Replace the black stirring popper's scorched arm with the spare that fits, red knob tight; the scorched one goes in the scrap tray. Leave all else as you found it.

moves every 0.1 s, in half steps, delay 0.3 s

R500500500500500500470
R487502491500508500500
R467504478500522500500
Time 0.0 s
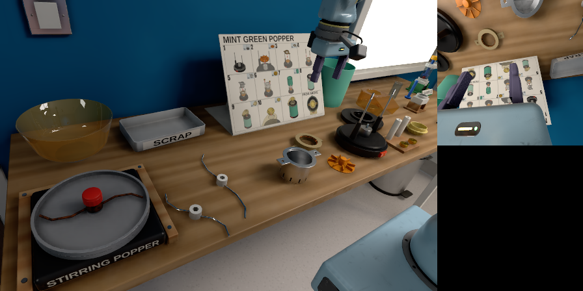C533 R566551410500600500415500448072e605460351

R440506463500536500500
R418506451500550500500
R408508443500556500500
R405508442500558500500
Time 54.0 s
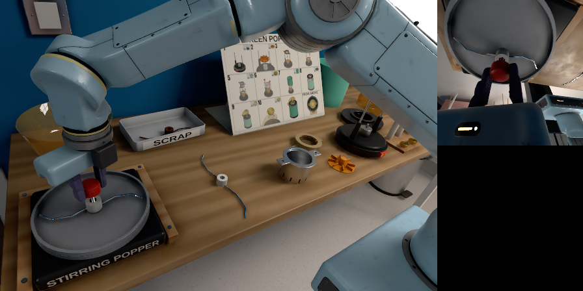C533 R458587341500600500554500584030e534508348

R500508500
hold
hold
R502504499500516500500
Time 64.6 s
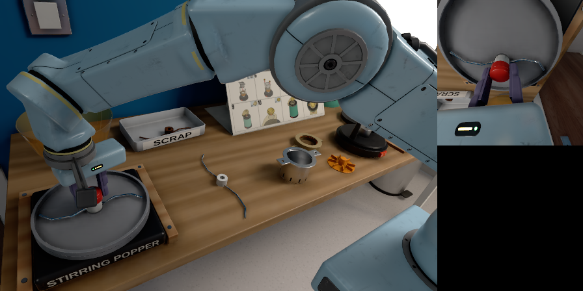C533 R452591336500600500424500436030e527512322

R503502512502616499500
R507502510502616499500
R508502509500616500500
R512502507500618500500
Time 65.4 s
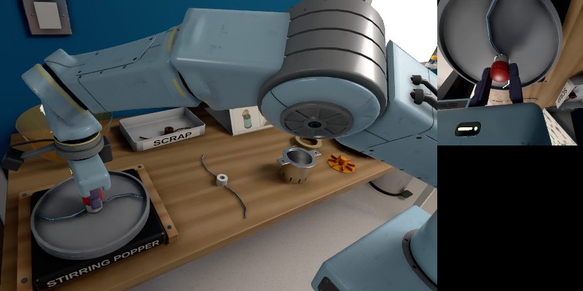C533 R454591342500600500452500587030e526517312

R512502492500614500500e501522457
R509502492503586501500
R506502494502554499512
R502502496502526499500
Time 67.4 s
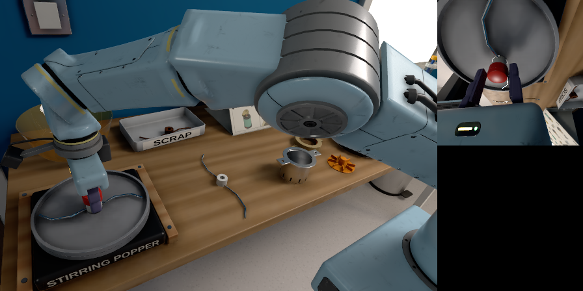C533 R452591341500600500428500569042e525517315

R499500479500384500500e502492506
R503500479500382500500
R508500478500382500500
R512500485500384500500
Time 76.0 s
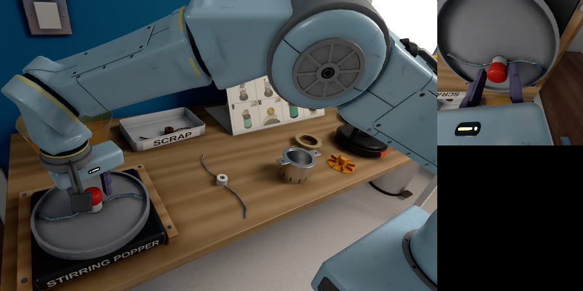C533 R452591334500600500439500421042e527513321

R519500504500386500500
R519500507500390500500
R516498511500388500500
R513500513500390500500
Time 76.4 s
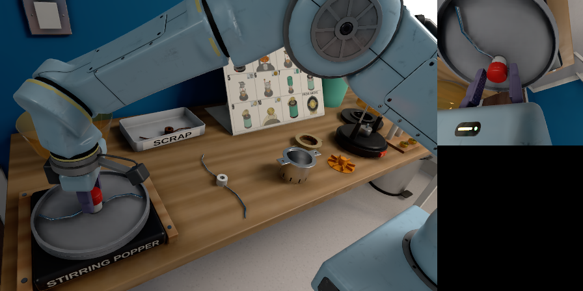C533 R456591333500600500522500402042e530507328

R510500515499392498500
R506500517499392498500
R503502519498394501500
R502500518498396501500
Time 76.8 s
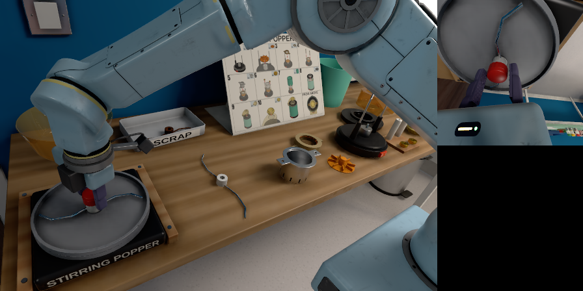C533 R460591336500600500587500451042e533504336

R496500517500396500500
R494500516500398500500
R491500513500404500500
R488500508500422500500
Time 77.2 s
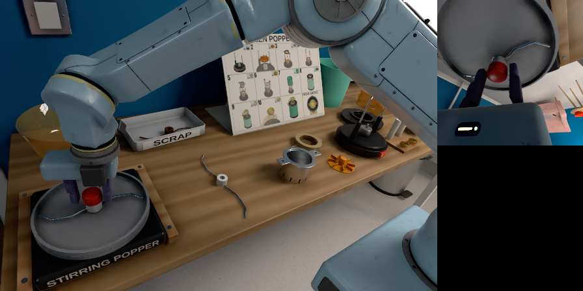C533 R460591340500600500596500529042e534505344

R487502499499448498460
R493500497499476498460
R499500498500492500460
R499500498
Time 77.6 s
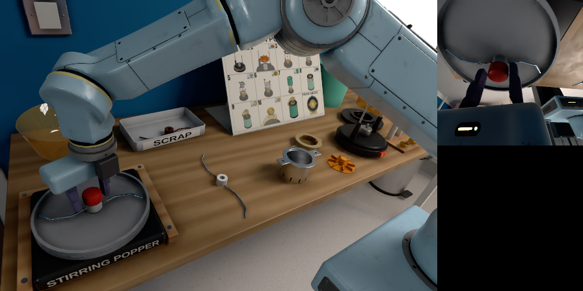C533 R458591342500600500559500580042e533509349

hold
hold
hold
hold
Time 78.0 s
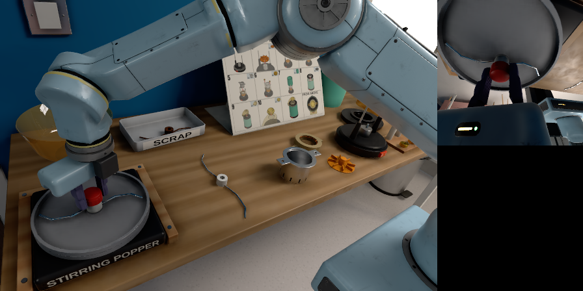C533 R458591341500600500554500584031e533510349

R501500497498522501500
R504500495500548500500
R506500491500572500500
R505500490501590502500e503482472
R504500488501602502500e502482466
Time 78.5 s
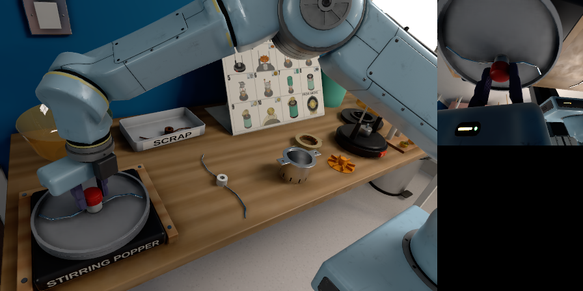C533 R458591341500600500563500578030e533510349

R503500486500604500500
R500500486500604500500
R497500488503606501500
R494500487502608499500
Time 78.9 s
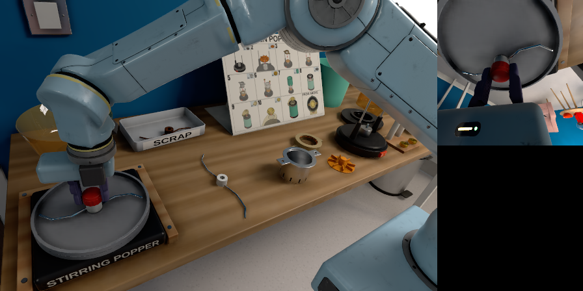C533 R459591338500600500600500510030e533506342

R492500488502610499500
R489500490502612499500
R488500493502612499500
R487500494502610499500
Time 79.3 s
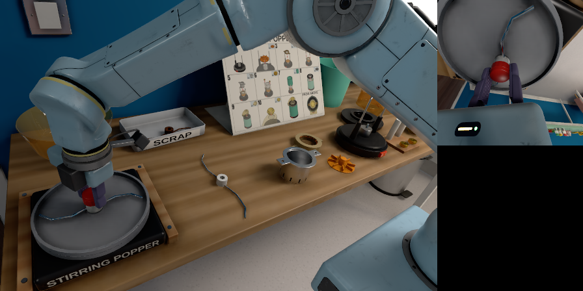C533 R458591336500600500582500443030e532506337

R486500497502612499500
R486500500503612501500
R486500504502612499500
R487500506502610499500
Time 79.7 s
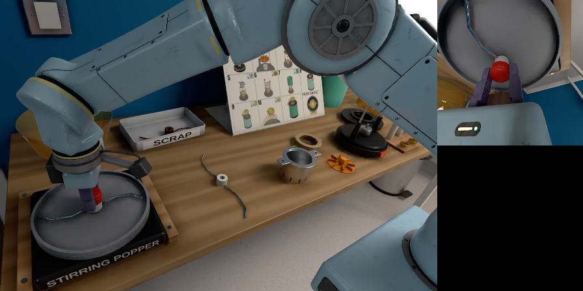C533 R455591334500600500501500400030e530508328

R489500509502612499500
R492500510502612499500
R493500512502610499500
R496500512502610499500
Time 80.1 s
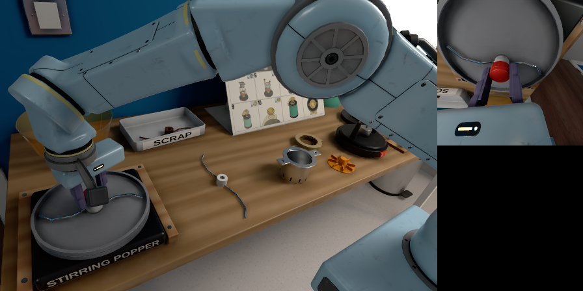C533 R452591336500600499425499433030e528512323

R499500513502610499500e493518474
R503500512502610499500e494514473
R505500511501612497500e497514473
R508500509499614498500e496510476
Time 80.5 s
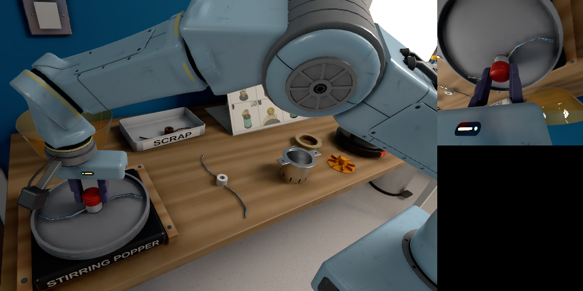C533 R452592339499600500401499511031e526515318

R510500508500612500500
R510500505500606500500
R511500502500598500500
R510500501500588500500
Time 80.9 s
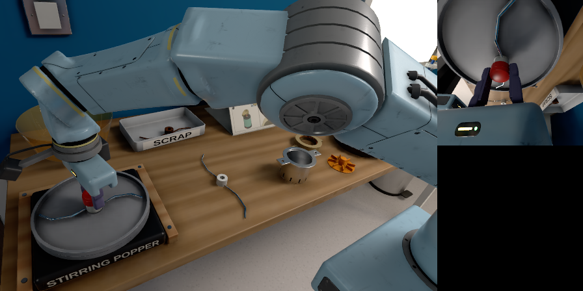C533 R453592341500600500442500582030e526517312

R509500499500580500500
R508500497500574500500
R508500497500568500500
R508500495500562500500
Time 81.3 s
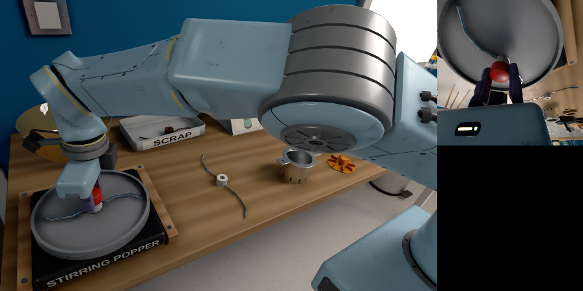C533 R456592342500600500505500600031e526518307

R508500495500556500500
R507500493500552500500
R506500494500546500500
R506500494500540500500
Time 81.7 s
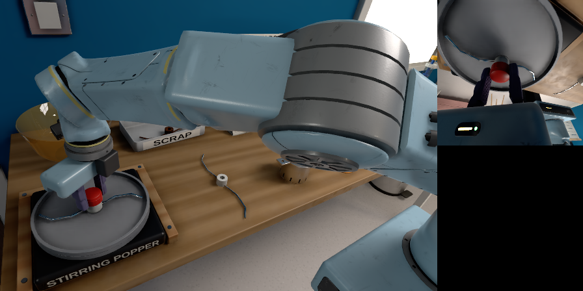C533 R457592342500600500548500588031e526520303

R504500495499536498500
R504500495499526498500
hold
hold
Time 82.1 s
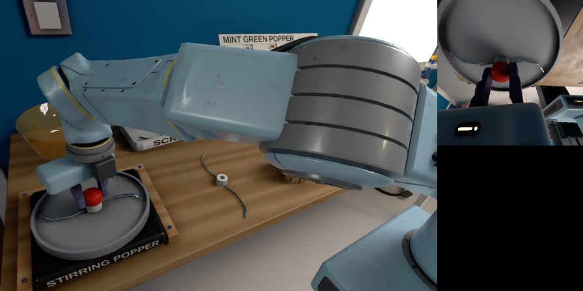C533 R458592341500600500571500570029e526522300

R502500499500502500512
hold
hold
hold
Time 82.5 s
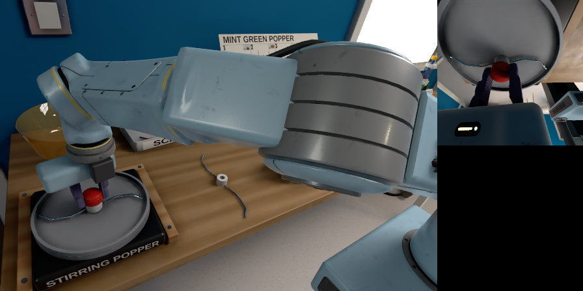C533 R458592340500600500574500567029e526522299

hold
R502490499
R505472504
R504442507500488500500
R500414507500470500530
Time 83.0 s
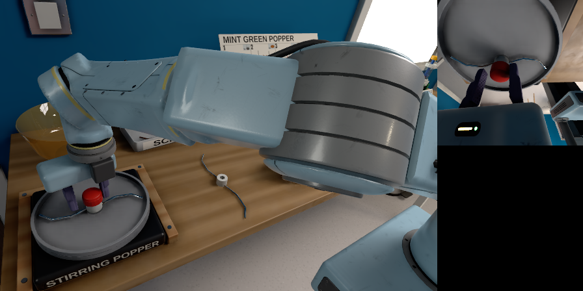C533 R458592341500600500575500566042e526522299

R493410507499444498500
R488422508499416498500
R485434510500402500500
R483438504500400500500
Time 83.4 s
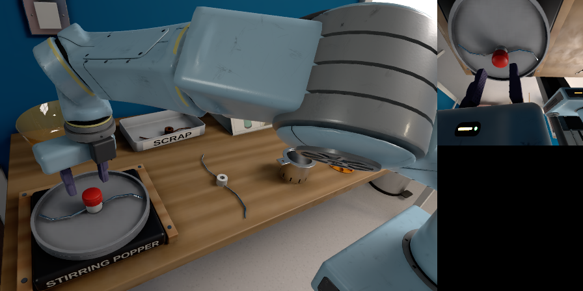C533 R459577341499600500564500577049e529512304

R484446501499412498500
R487460501499432498500
R493476500500456500500
R497492499500482500500
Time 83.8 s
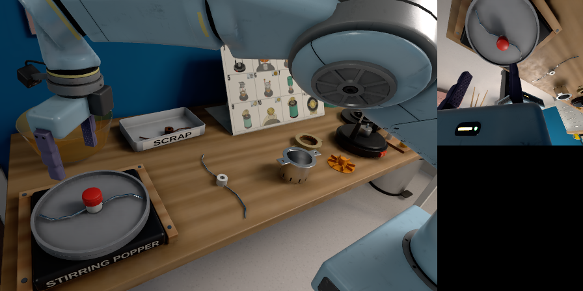C533 R456564343500600500505500600072e531507311

hold
hold
hold
hold
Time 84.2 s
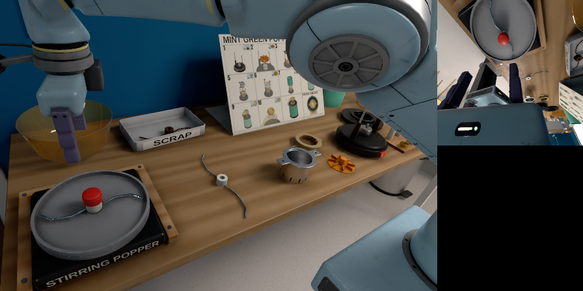C533 R454558343500600500470500595072e531506316

hold
hold
hold
hold
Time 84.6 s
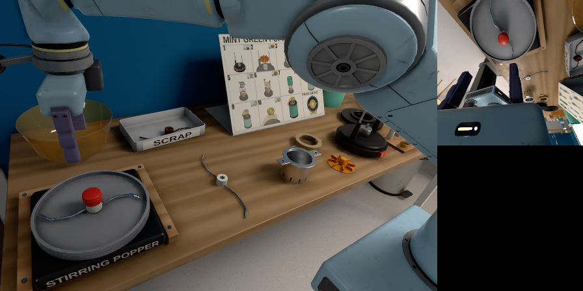C533 R454558343500600500470500595072e531506316

hold
hold
hold
hold
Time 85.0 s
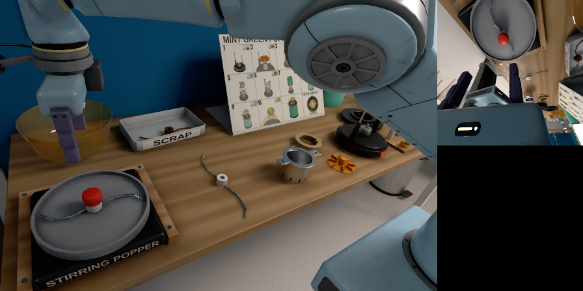C533 R454558343500600500470500595072e531506316

done
